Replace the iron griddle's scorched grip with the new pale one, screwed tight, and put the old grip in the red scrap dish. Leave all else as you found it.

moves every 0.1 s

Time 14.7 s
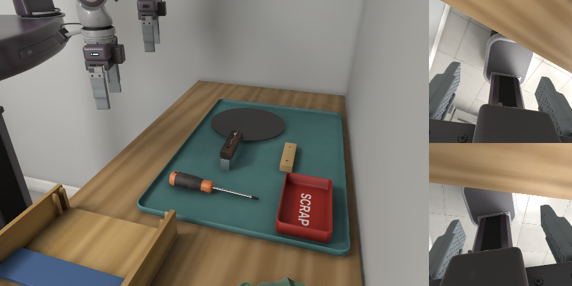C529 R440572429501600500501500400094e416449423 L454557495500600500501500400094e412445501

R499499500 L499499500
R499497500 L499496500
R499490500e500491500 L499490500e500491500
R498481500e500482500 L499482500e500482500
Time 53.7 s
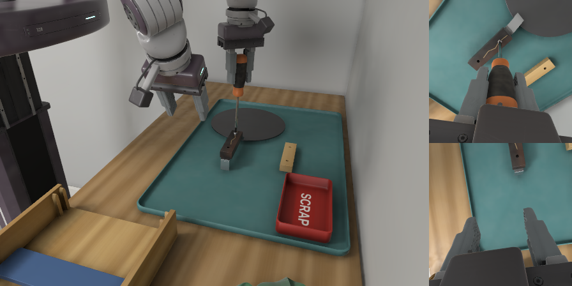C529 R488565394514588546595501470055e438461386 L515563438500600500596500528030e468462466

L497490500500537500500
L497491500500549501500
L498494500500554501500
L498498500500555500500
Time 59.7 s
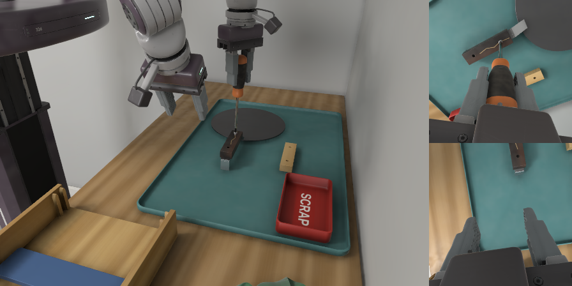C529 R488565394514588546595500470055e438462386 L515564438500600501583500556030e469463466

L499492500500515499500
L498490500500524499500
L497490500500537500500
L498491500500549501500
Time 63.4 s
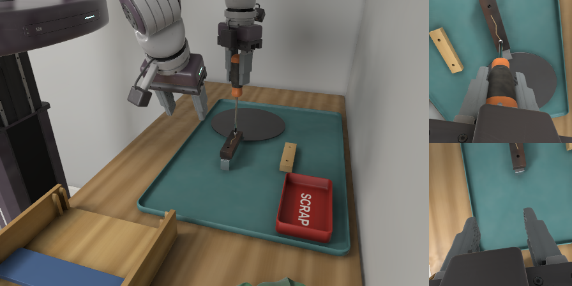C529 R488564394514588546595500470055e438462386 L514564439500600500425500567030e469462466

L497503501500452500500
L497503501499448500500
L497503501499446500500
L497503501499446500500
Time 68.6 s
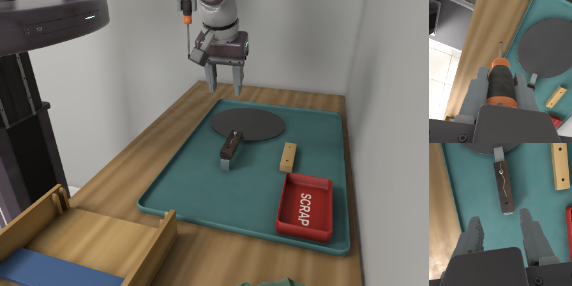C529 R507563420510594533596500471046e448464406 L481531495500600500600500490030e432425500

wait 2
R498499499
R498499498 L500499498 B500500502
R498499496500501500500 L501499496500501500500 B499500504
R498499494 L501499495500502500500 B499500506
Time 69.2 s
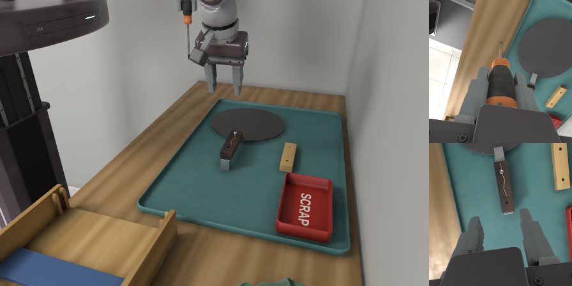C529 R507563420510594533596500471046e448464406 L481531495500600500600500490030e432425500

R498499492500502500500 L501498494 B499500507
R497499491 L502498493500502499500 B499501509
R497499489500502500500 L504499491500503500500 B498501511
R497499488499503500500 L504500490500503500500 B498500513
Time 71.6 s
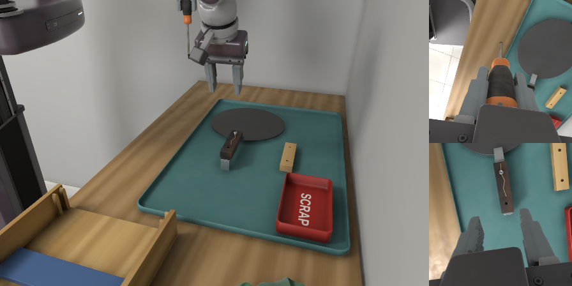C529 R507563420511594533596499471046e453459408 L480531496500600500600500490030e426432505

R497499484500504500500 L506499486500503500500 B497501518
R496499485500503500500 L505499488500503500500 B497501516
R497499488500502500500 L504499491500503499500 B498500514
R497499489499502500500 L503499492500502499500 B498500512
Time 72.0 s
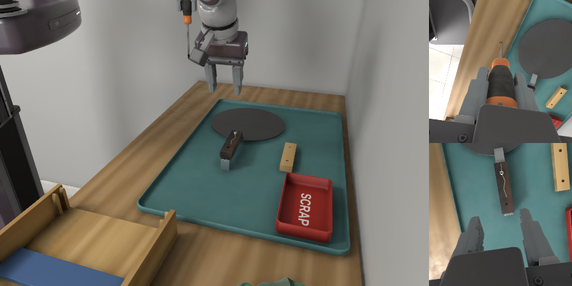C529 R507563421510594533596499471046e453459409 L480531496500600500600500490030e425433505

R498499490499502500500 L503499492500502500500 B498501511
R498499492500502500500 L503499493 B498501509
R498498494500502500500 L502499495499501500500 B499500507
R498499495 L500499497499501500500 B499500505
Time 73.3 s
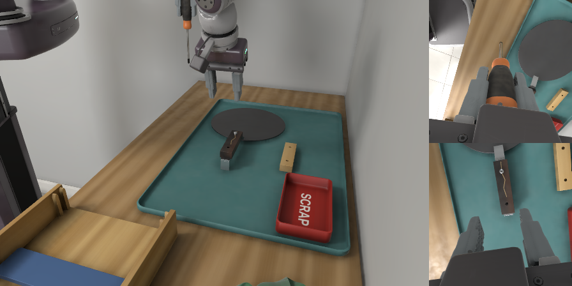C529 R507567421510594532596500471046e454462409 L480536496500600500600500491030e425438505

R499524501e502524500 L499524501e502523500
R499525501e503525500 L499525501e503523500
R499521500e501522500 L499521500e501521500
R499519500e500521500 L499518500e500520500
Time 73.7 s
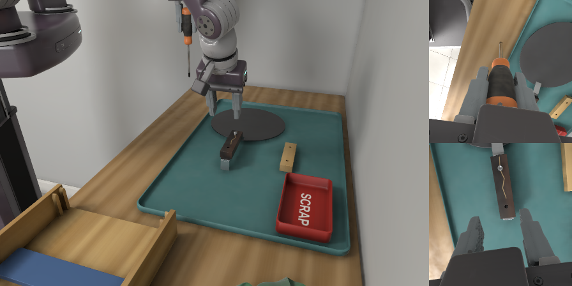C529 R507578421510594532596500471046e454472409 L480546496500600500600500491030e425448505

R498518500e500521500 L498518501e500520500
R498518501e500520500 L498518501e501521500
R499518501e501520500 L499518501e500521500
R499515501e499518500 L499515500e499520500
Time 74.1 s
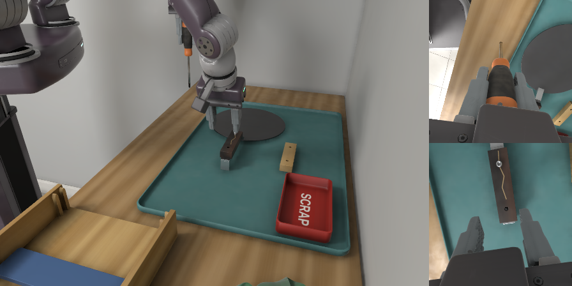C529 R507587421510594532596500471046e454481409 L480555496500600500600500491030e425457505

R499508500e498512500 L499507500e499513500
hold
L498499501
hold
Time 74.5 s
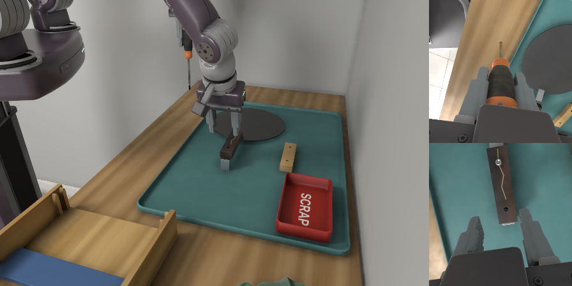C529 R507588421510594532596499471046e453484409 L480556496500600500600500491030e424459505

hold
R500500502
R501503505
R504508509
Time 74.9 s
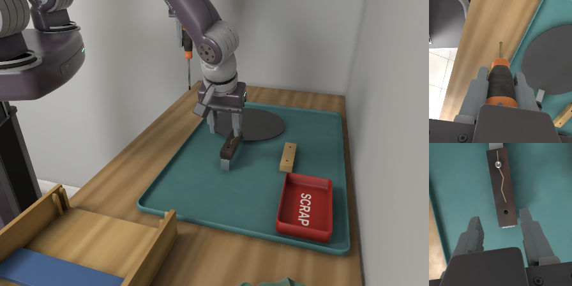C529 R508589422510594532596500471046e454484410 L480556496500600500600500491030e424460505

R507513514500501500500
R508517516
R506519514501501500500
R503518510
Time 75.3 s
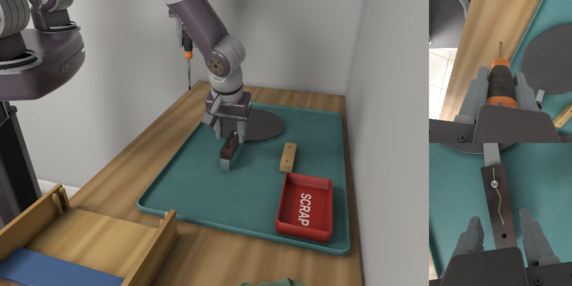C529 R512597428510594533595501470046e458491413 L480556496500600500600500491030e424460505

R501515507
R500512505
R500506503
hold
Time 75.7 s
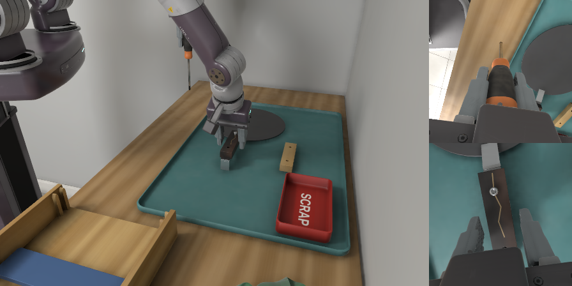C529 R512602430510594533595500470046e460496414 L480556496500600500600500491030e424460505

R499499500
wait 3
R499499501
R499499502
hold
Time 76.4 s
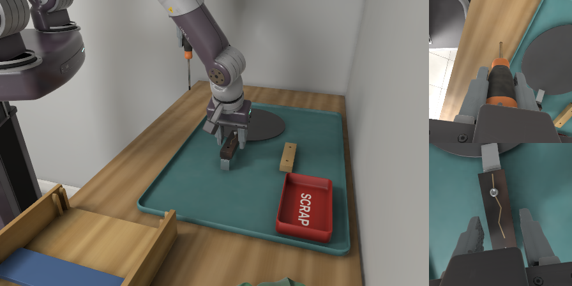C529 R512602430510594533595500470046e460496414 L480556496500600500600500491030e424460505

hold
hold
R499499500500500500460
R499499500500500500460
R499499500500500500471
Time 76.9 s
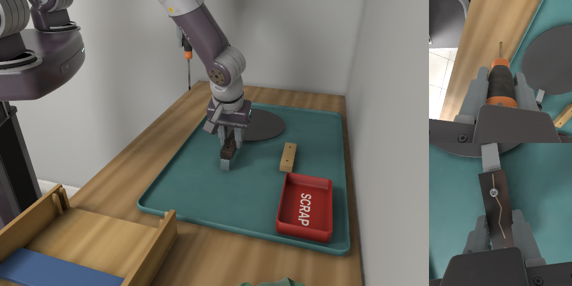C529 R512602430510594533595500470029e460496414 L480556496500600500600500491030e424460505

hold
R499496500
R499492501
R499487501
R499485500
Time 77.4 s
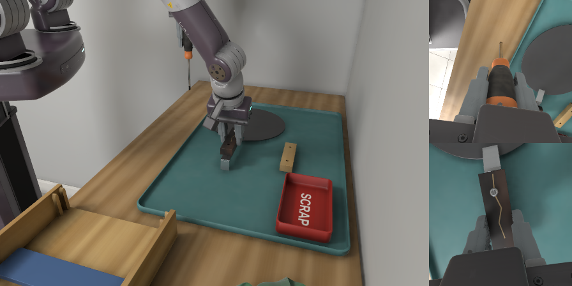C529 R512599430510594533595500470029e459494414 L480556496500600500600500491030e424460505

R499487500
hold
hold
hold
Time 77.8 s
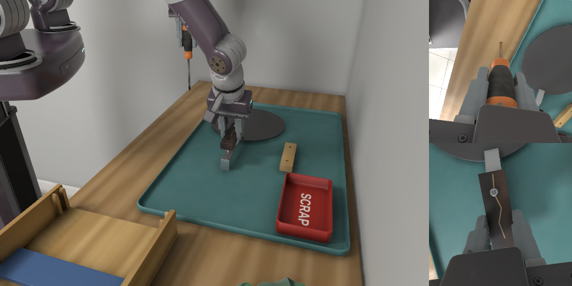C529 R512596430510594533595501470029e458492414 L480556496500600500600500491030e424460505

hold
R504498493499501498500
R510499485498501497500
R517500475498502495500
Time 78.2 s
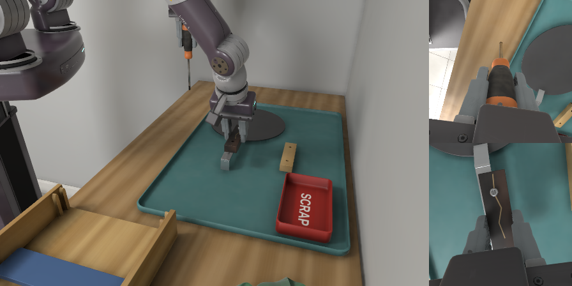C529 R516596425513594531595497469029e459492413 L480556496500600500600500491030e424460505

R524500467497503493500
R529500461497504492500
R530500459496504492500
R530500458496504492500
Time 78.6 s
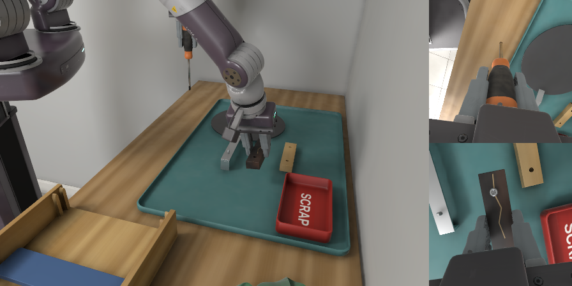C529 R528596408525593526592486465029e461498405 L480556496500600500600500491030e424460505

R530500458496505491500
R530500459497505491500
R530499459497504491500
R529499461497504491500
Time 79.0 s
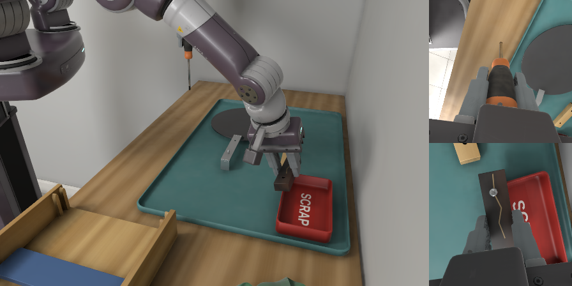C529 R541597389537591520588473460029e463507397 L480556496500600500600500491030e424460506

R527499464497504492500
R520499472497503494500 L499499501
R513498482498502495500
R506498491
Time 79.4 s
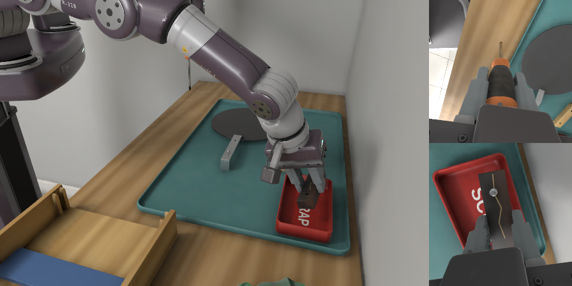C529 R549597378545588516584465458029e464517392 L480556496500600500600500491030e424460506

R501498498
hold
hold
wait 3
R499498502
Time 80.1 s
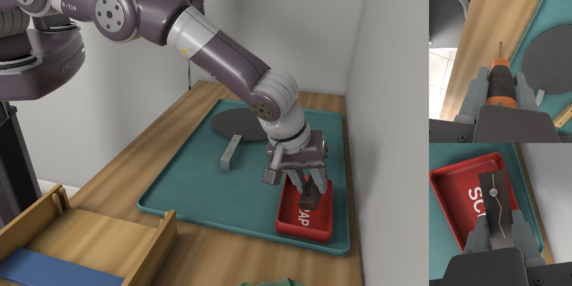C529 R550597377545588516583465457029e464518391 L480556496500600500600500491030e424460505

hold
hold
hold
R497505501
R497512502
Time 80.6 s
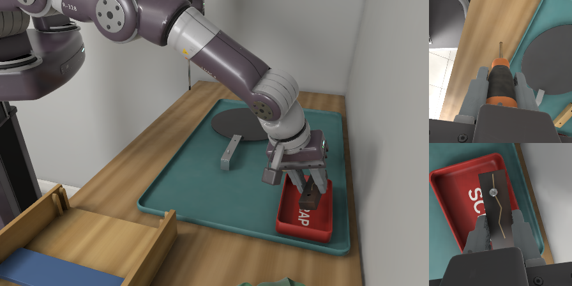C529 R549598378545588516583465458029e464518391 L480556496500600500600500491030e424460505

R498515502
R498514502
R498512501
R498511501
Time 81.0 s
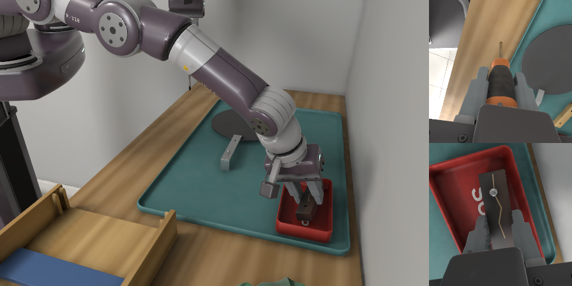C529 R549605378545588516583465458029e464524391 L480556496500600500600500491030e424460505

R498507501
hold
hold
R498499501500500500510
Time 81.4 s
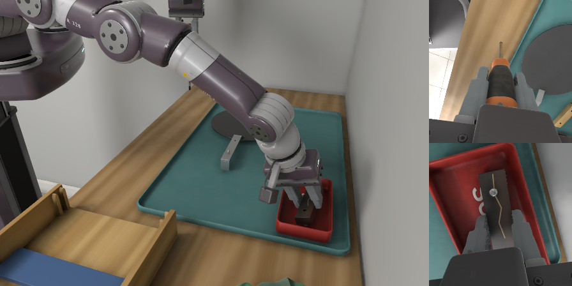C529 R549607378545588516583465457029e464526391 L480556496500600500600500491030e424460505

R498499501500500500507
hold
hold
R498497501
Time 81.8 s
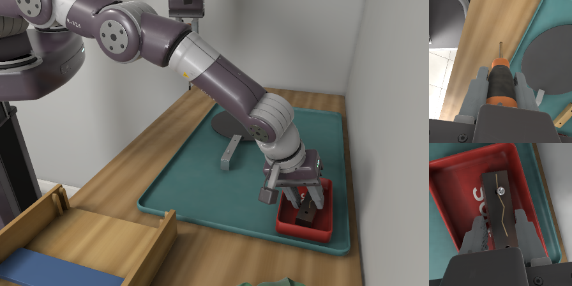C529 R549607378545588516583465457036e464526391 L480556496500600500600500491030e424460505

R496491500
R494484499
R492477498
R490475499500500500506
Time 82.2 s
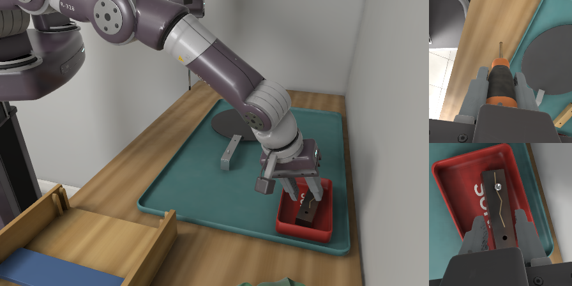C529 R547600377546588516583464457036e463519391 L480556496500600500600500491030e424460505

R492482507500499501500
R495492518501498503500
R496495532502496505500
R496495542502495506500
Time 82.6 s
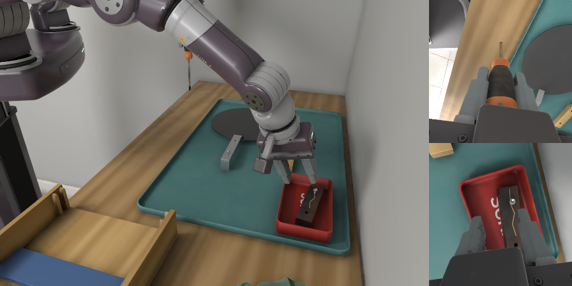C529 R545596387540590519587470460042e464512394 L480556496500600500600500491030e424460506

R495496548502494507500
R494497551502494507500
R494499549503494506500
R494500545503494506500
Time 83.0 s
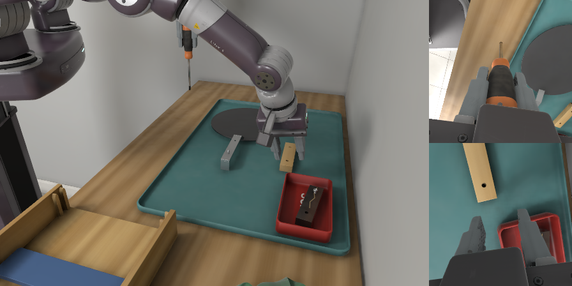C529 R544596406531592524592478466042e466510404 L480556496500600500600500491030e424460505

R496500535502495505500
R497499523502497503500
R498499512
R498499504
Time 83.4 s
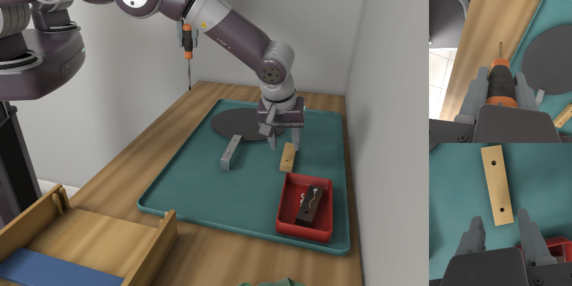C529 R543596417525593528594484470042e468511409 L480556496500600500600500491030e424460505

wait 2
R498499500
hold
R500502501
R502509503
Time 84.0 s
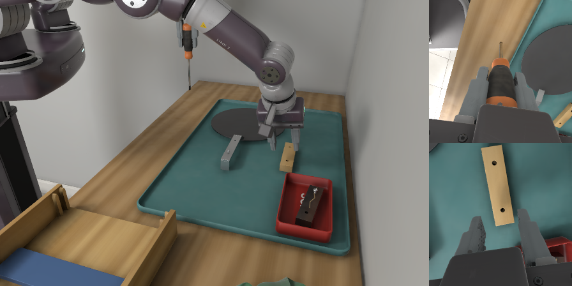C529 R543597417525593528594484470042e468512409 L480556496500600500600500491030e424460505

R503517506
R504520507
R504520507499500500500
R504516506
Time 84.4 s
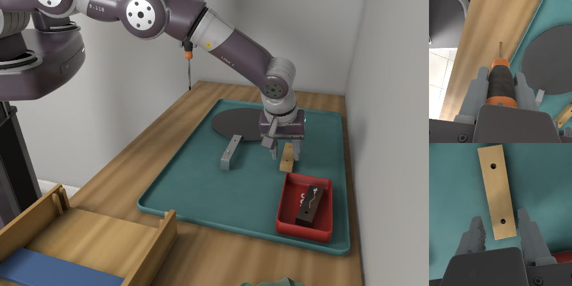C529 R546606420524593528594485471042e469522411 L480556496500600500600500491030e424460505

R502511504
hold
hold
R498498501
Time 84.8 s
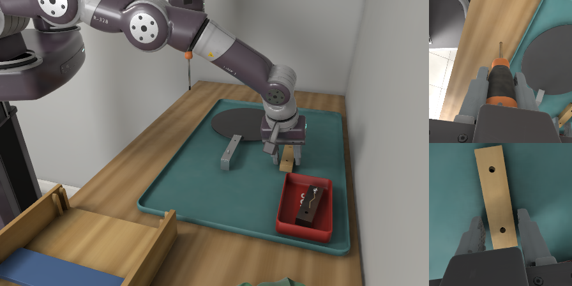C529 R547609421524593528594484471042e470526411 L480556496500600500600500491030e424460505

hold
hold
R498499500500500500460
R498499500500500500460
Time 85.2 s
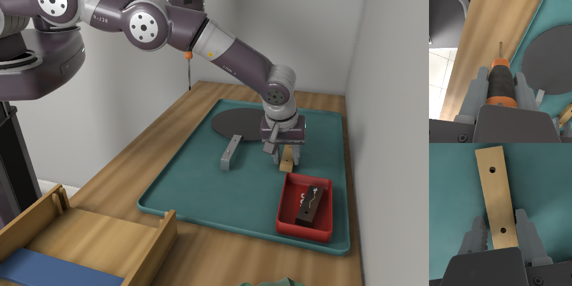C529 R546609421524593528594484471031e470526411 L480556496500600500600500491030e424460505

R498499500500500500490
R498500500500500500490
R499496501500500500490
R499487501
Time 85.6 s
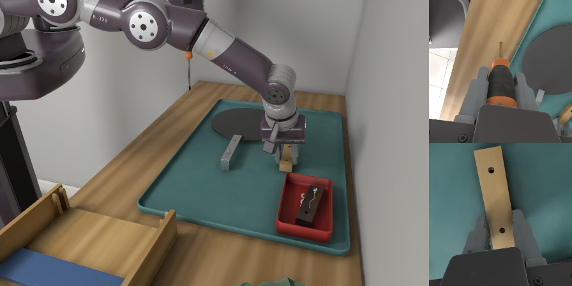C529 R546608421524593528594485470030e470525411 L480556496500600500600500491030e424460505

R495482501
R488484502
R479485504
R469482506
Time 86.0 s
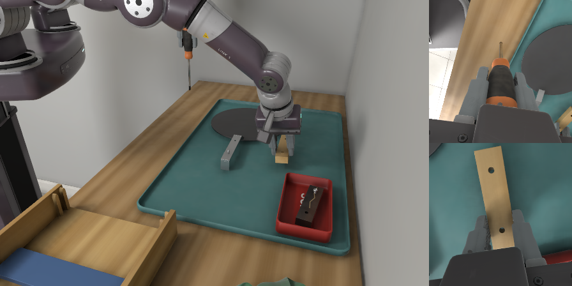C529 R542602422525593528594484470029e468513412 L480556496500600500600500491030e424460505

R460481508
R455484509
R454489509
R455495509
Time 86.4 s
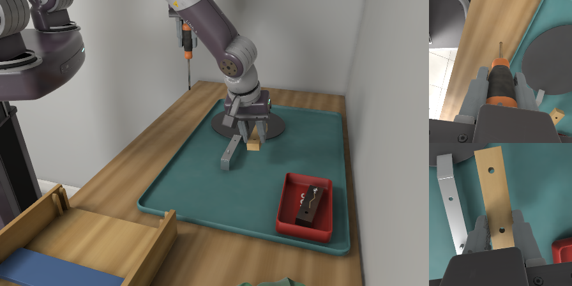C529 R524595425525593528594484470029e459494414 L480556496500600500600500491030e424460505

R462499507
R472500505
R484500503
R493500502
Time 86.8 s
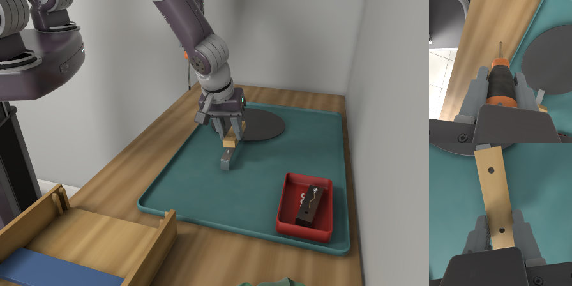C529 R512596428524593528594484470029e453489415 L480556496500600500600500491030e424460505

R498499501500499500500
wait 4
R499499500
hold
hold
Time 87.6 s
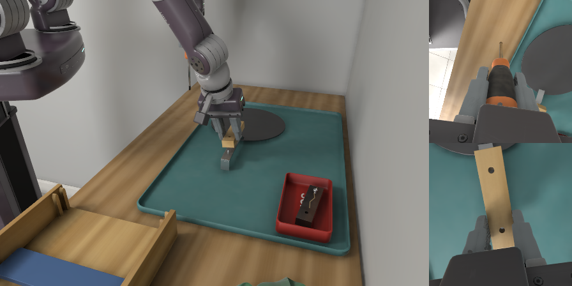C529 R511596428524593528594484471029e453489415 L480556496500600500600500491030e424460505

R498501497502500503500
R497503493503500507500
R497504491503501508500
R497503492502501507500
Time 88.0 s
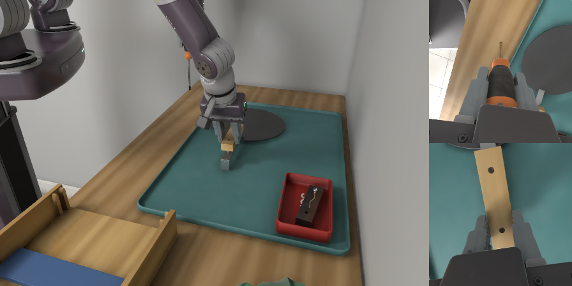C529 R511597425516594531595493470029e455491412 L480556496500600500600500491030e424460505

R498501495501500504500
hold
hold
R498499501
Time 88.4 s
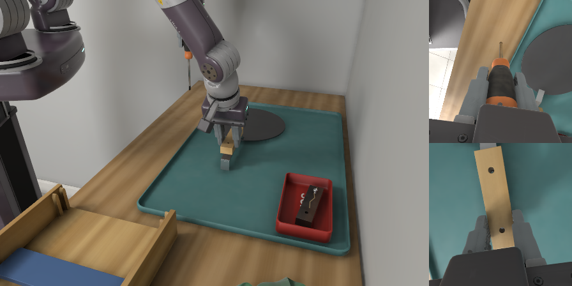C529 R511598424513594532595497470029e457492411 L480556496500600500600500491030e424460505

hold
hold
hold
R499500501499500500500
R499502501
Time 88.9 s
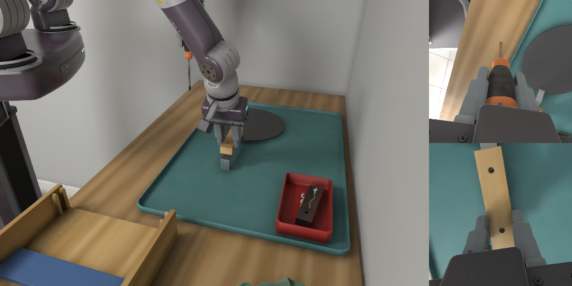C529 R510598424513594532595497470029e457492411 L480556496500600500600500491030e424460505

R499504501
R499504501
R499504500
R499504500
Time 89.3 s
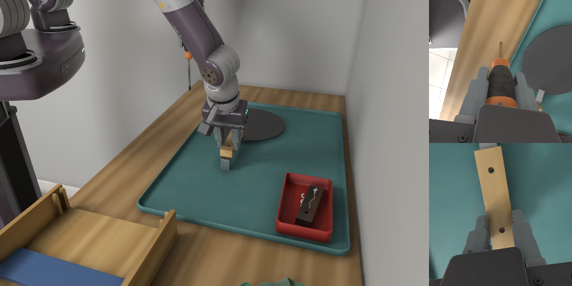C529 R510600424513594531595497470029e457494411 L480556496500600500600500491030e424460505

R499503500
hold
R499499501
hold
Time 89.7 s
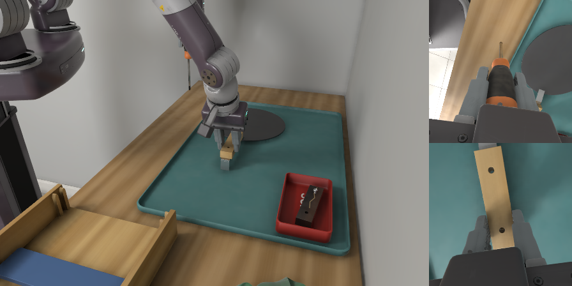C529 R510601424513594531595497470029e457495411 L480556496500600500600500491030e424460505

hold
hold
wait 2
R499499500500500500513
hold
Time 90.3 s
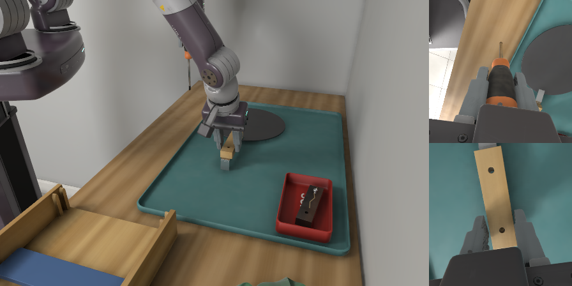C529 R511601424513594531595497470043e457495411 L480556496500600500600500491030e424460505

hold
hold
R498495500
R497488498
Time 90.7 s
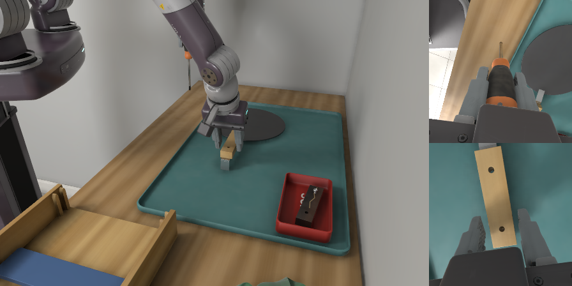C529 R510600424513594531595497470042e457494411 L480556496500600500600500491030e424460505

R497481496
R497475495
R500477492500503500480
R506487486500509500500
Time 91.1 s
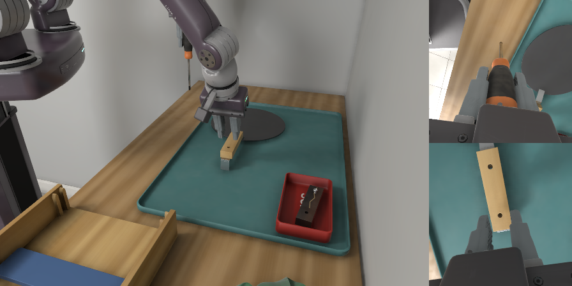C529 R510591421514594531594497467022e454487410 L480556496500600500600500491030e424460505

R515495476500516499500
R524496464501525498500
R529498456502532497500
R531503452503534496500
